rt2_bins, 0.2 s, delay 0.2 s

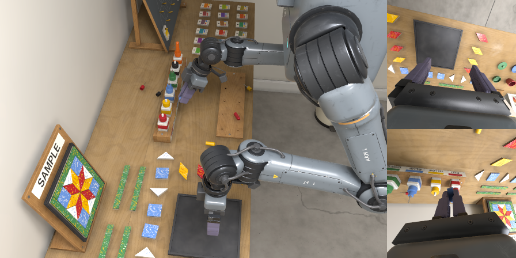R 363 -183 160, 42 14 -90, -33 95 0, 13. L 220 290 209, 0 0 -100, 0 100 0, 94. Base. Camera 218 822 1119, 7 -67 -74, -99 -11 0

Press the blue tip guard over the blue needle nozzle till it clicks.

0 142 100 130 133 73 114 255 128 128 128 128 128 128 0 128 128 128
